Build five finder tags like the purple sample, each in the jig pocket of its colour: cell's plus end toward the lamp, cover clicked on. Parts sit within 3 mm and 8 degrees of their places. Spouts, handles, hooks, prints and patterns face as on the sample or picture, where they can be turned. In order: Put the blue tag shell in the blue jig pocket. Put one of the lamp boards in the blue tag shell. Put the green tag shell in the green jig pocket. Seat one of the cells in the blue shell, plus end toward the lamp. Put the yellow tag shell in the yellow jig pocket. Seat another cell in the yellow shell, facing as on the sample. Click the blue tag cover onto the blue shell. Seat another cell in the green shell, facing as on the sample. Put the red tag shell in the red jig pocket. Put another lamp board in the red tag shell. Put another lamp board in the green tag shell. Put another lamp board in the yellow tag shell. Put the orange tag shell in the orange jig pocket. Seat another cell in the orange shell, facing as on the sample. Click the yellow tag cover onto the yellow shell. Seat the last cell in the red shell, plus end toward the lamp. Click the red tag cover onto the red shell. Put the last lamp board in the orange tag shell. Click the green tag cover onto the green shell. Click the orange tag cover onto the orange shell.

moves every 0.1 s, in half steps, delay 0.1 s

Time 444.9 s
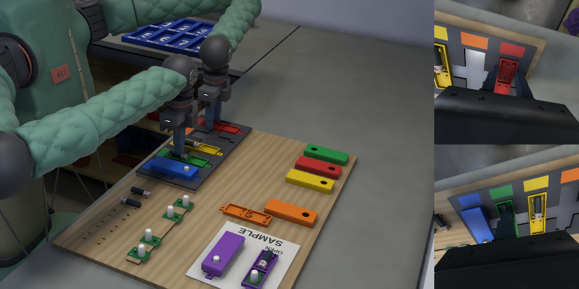C530 R485679545501600500543500590000e412624442 L506682590500600500543500590035e529616713

hold
hold
L498502500500500500510
L498502500500500500509
hold
hold
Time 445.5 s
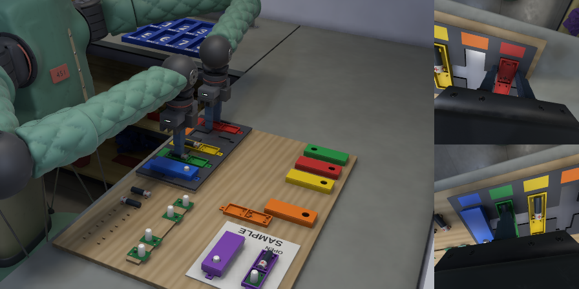C530 R485679545501600500544500590000e412625442 L506682590500600500543500590044e529616712

L500498502
R498524500 L500492502
R498510500 L500480500
R496488500 L497460492
R495470489 L493448473500498500484
R492454471 L487450445
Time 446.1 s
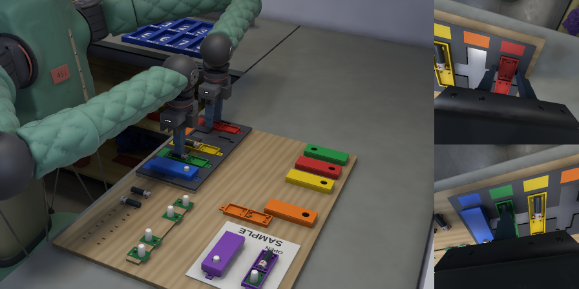C530 R485678545500600500543500590000e411624442 L506677588500600500543500590044e529613710

R487460441500498500528e447492480 L480466414500496498500e513480404
R483476405500494500500e416504472 L478482386500494498500e513484376
R479492378500494500500e395516466 L476494370500494500500e509492360
R480498363500494500500e386524469 L478500364500494500500e505500354
R480498363498494500500e390524475 L478498368498494500500e497504359
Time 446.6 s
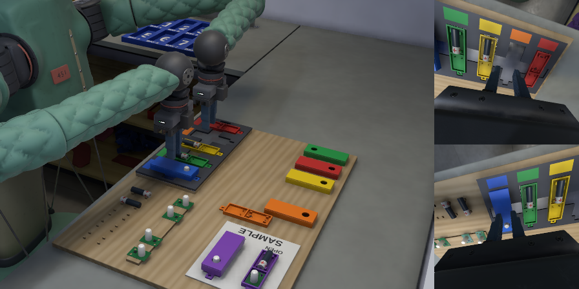C530 R481672523500600501541499591028e388625435 L502672562500600501540500592028e531608681

R477496362498492500500e393524481 L476498368498492500500e491508360
R477496362498492500500e400524486 L476496366498492500500e483508359
R477496362498492500500e408520493 L476498368498494498500e477512360
R479498359498494500500e417520496 L478500366498494498500e469512361
R479496361498494498500e427516499 L480498367498494498500e463516363
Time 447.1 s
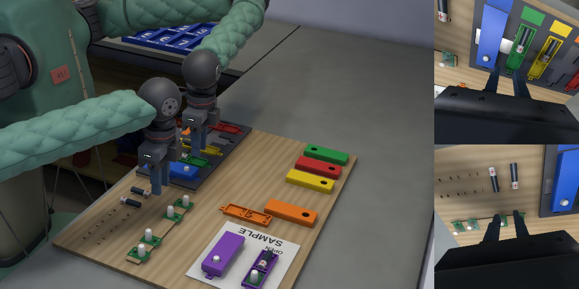C530 R476672487500600500534500594028e361630432 L496672527500600500534500594028e526608646

R480496367498494498500 L481498373498494500500e458516370
R479496380498494500500 L480498388498494500500e455514380
R485498409498496500500 L486500415e463516408
R491500443498496500500 L492502447498498498500
R496502470 L497502474
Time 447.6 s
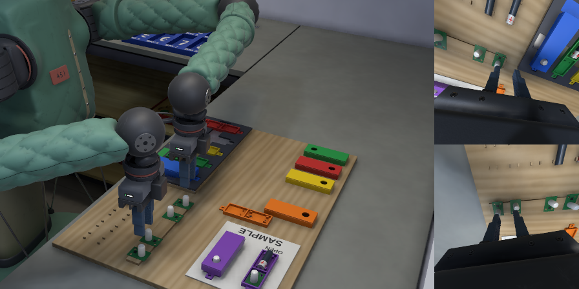C530 R471672456500600500530500595028e349632432 L491672499500600500530500595028e518609622

L499502492
L500500500500498500500
hold
hold
hold
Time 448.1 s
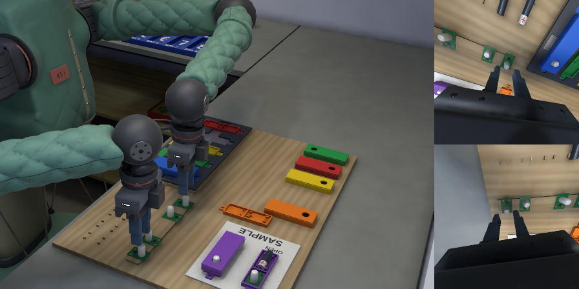C530 R471673454500600500529500596028e348633432 L491673496500600500529500596028e517610620

hold
L500496504
R500496504
hold
hold
L498498504
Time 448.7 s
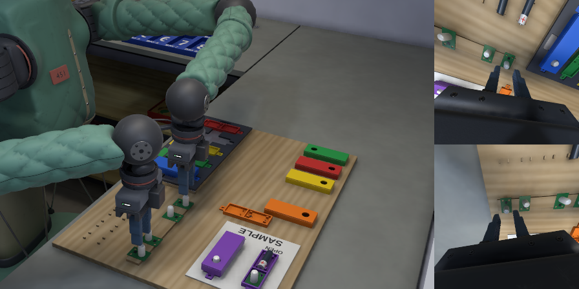C530 R471673454500600500529500596028e348633432 L491673497500600500529500596028e517610621

hold
R498502502 L498502504
R498510502 L498508502
R498520502 L498520502
R498528502 L498528502
R498530502 L498530502
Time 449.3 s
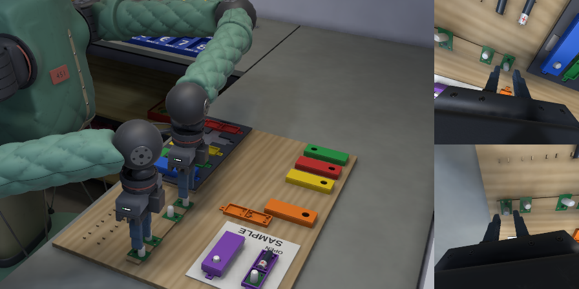C530 R471677454500600500529501596028e348634432 L491677497500600500529500596028e517612621

R500524504 L498524502
R498516504 L498518502
R498508502 L498510502
R498502502 L498502502
hold
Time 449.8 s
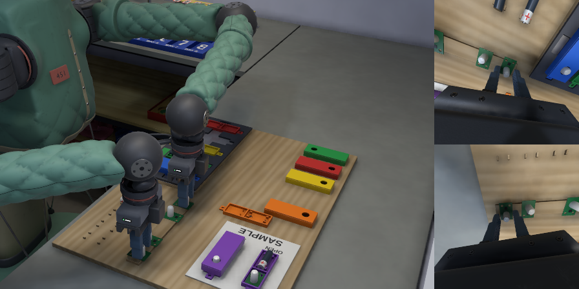C530 R471682454500600500529500596028e347634432 L491682497500600500529500596028e518615620

hold
hold
R500496502500500500479 L500498502500500500479
hold
hold
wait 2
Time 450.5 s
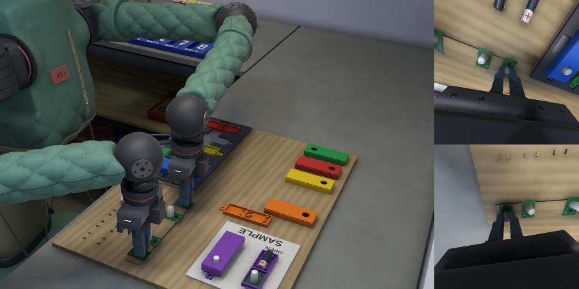C530 R471682454500600500529500596013e348634432 L491682497500600500529500596013e518615620

hold
R498494502 L498494502
R498488502 L498488502
R499476506 L499474506e495494495
R501458512 L502458514e496482500
R508448531 L508450533
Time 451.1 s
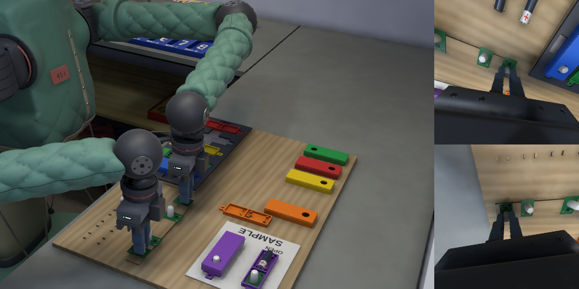C530 R472678455500600500529500596012e348634432 L492678497500600500529500596013e518612621

R517450560 L518454562
R527466589e558484497 L529466593
R536482617e572482497 L538482618
R538492628e585484500 L542494630e540504614
R538496634e595488503 L543498636e535502621
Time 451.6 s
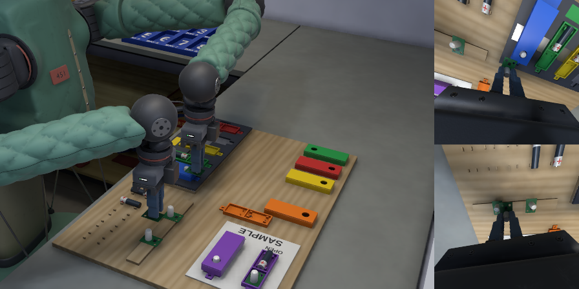C530 R479671478500600499529501596012e363630432 L499671521500600499529500596013e526608645

R538496632e602486508 L543496636e529502621
R538498634e610486513 L543498638e523508626
R541498638e617486518 L543496640e518510631
R541496638e622486524 L543496640e512514634
R541500636e624488529 L543500638e506518632
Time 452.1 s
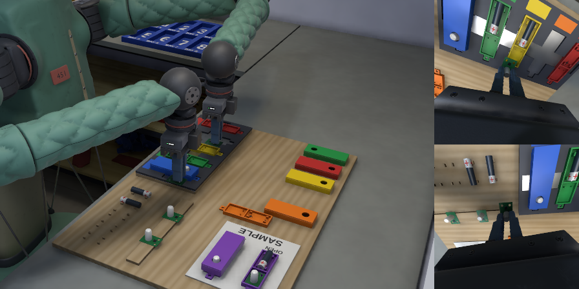C530 R489671512500600499529501596012e390625435 L510671555500600500529500596013e531608680

R540504630e623490536 L542504634e497518629
R534512613e607498535 L536510615e493518612
R525516588e584504530 L527516591
R515516561e559508521 L518518562
R508512531e531510510 L508512533
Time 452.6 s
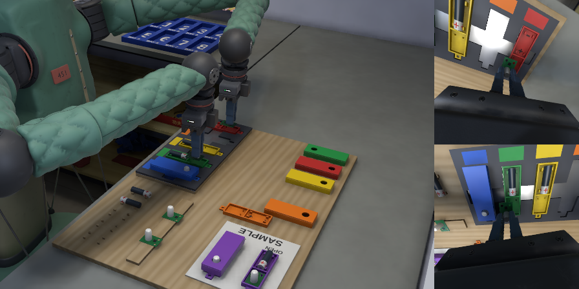C530 R497674537500600499529501596012e414623443 L519674582500600500529500596013e530611707

Re515510504 L501504512
R498500502
hold
hold
hold
hold
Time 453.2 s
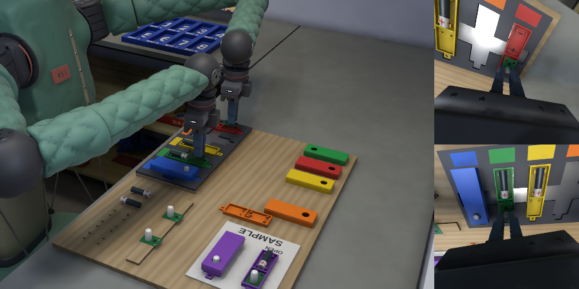C530 R497675539500600500529500596012e415624444 L519675584500600500529500596013e529612709

R498498500 L498498500
hold
hold
hold
R498502502 L498504502
R500508502 L498508502
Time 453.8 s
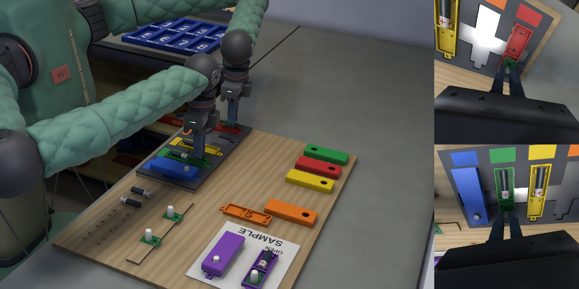C530 R497676538500600500529500596012e415624444 L519676583500600500529500596013e530612709

R500512502 L498512502
R500510504 L498510502
R498508504 L498510502
R498508502 L498510502
R498506502 L498508502
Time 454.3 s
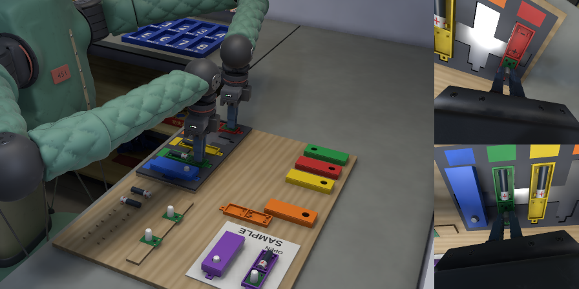C530 R497679539500600500529500596012e415626444 L519679583500600500529500596013e530614708

R498504502 L498504502
L500500502
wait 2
L498498502
R498500502500500500510 L498498502500500500510
hold
